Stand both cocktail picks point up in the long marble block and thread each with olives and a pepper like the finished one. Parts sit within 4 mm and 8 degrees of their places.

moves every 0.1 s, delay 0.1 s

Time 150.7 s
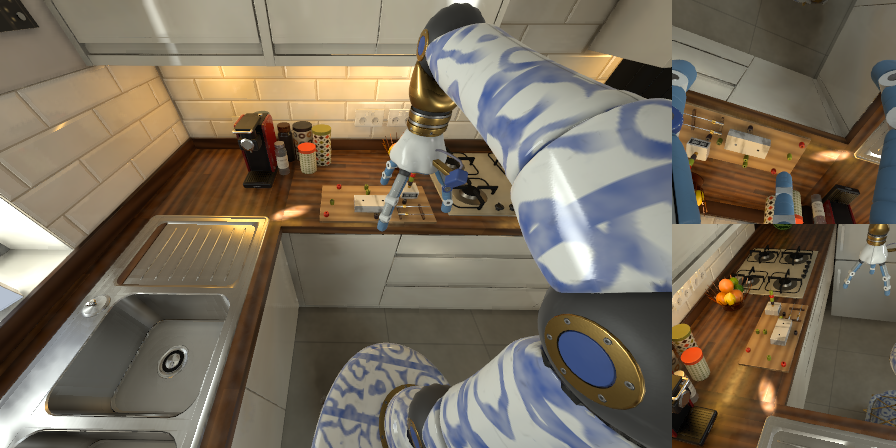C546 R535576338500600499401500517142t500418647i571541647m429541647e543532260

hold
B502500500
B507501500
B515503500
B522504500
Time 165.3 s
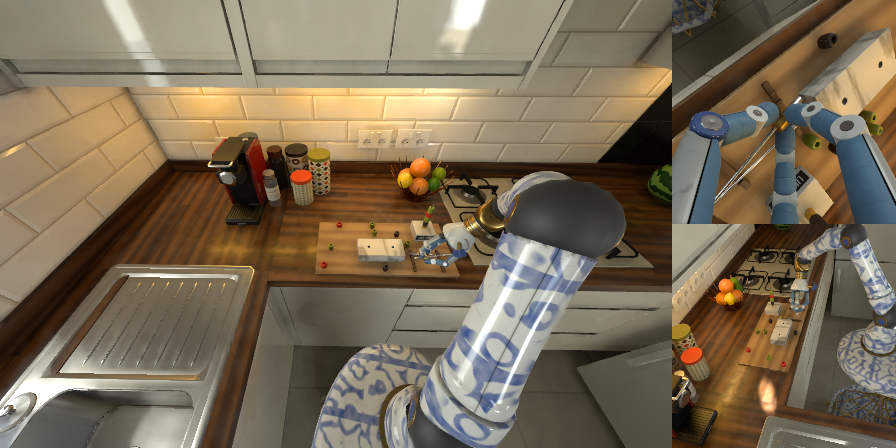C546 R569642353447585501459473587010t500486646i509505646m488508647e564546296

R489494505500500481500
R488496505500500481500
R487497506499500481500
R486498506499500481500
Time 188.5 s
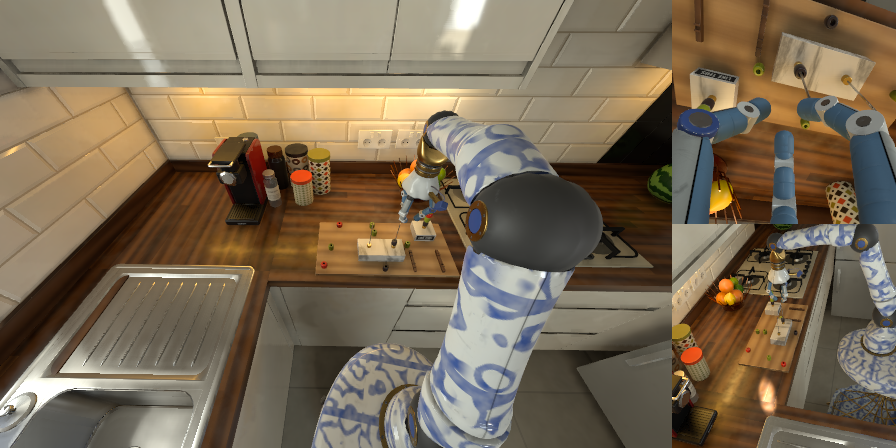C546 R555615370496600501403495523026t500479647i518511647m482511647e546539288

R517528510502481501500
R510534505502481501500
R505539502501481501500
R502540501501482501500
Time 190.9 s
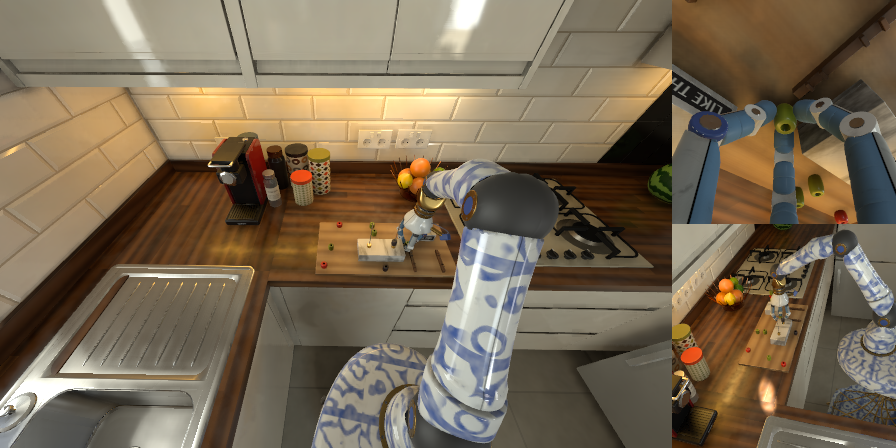C546 R562653374491600501403491475015t500485647i514509647m487507647e555549304

R500485500500501500500t500505498
R500473500500504500500m504497498
R499463499500507500500
R497456498500510500500
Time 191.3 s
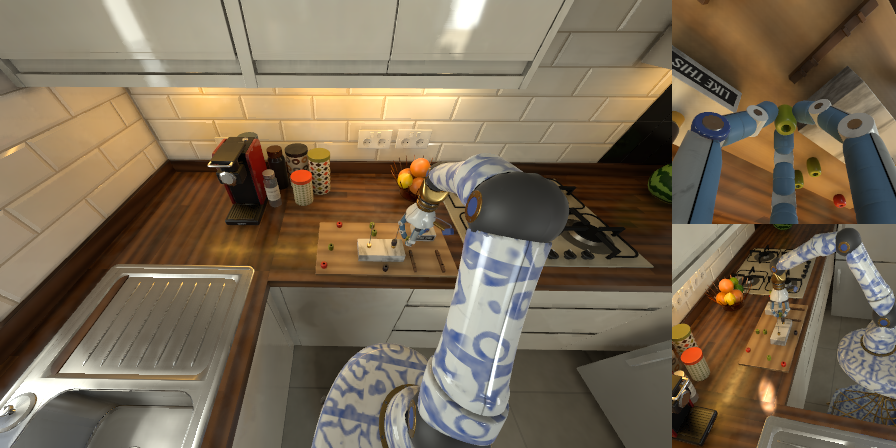C546 R562642374491600502402491481014t500486647i513509647m487507647e553546299

R494454496499512500500
R489454494499513500500
R483457491500514500500
R478464488500513500500
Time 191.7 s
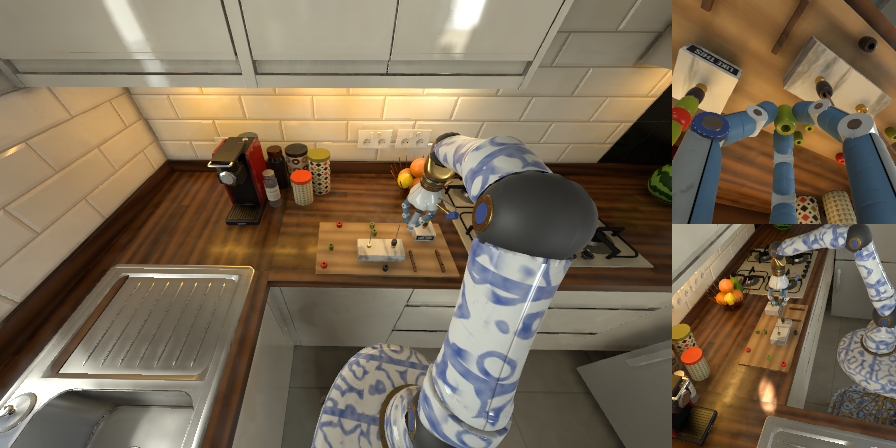C546 R558624372492600503400492498014t500485647i513509647m487507647e550542293

R476472487499511501500
R480484489499508501500
R485494492500505500500
R492498496
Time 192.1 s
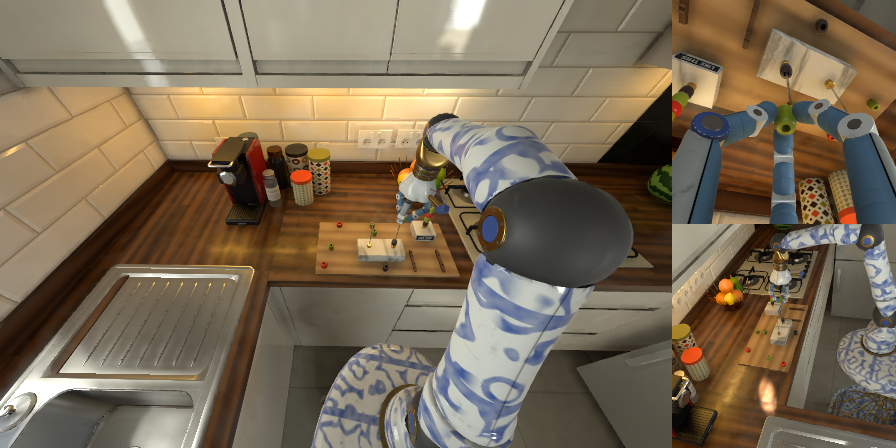C546 R548614366492600505401492514014t500485647i513509647m487507647e546537283

hold
R500500500499500501500
hold
R501500500500500500500
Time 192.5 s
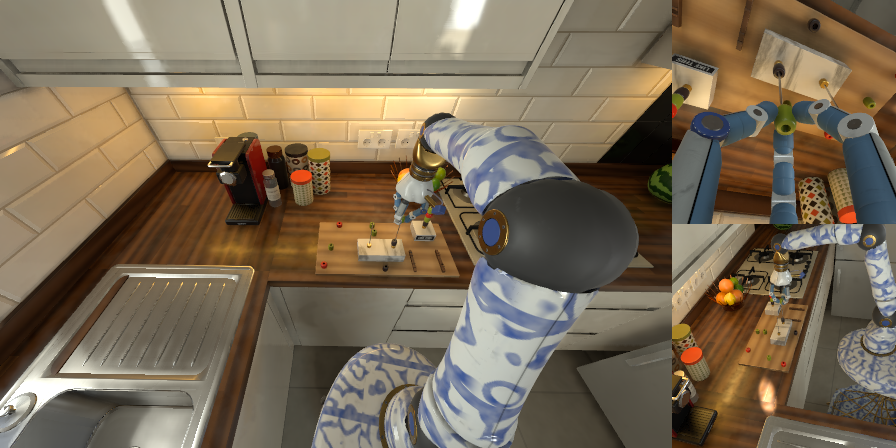C546 R548614366492600504401491514014t500485647i513509647m487507647e546537283

R501501500
R501505501
R501510502501500499500
R500516501
R500522500
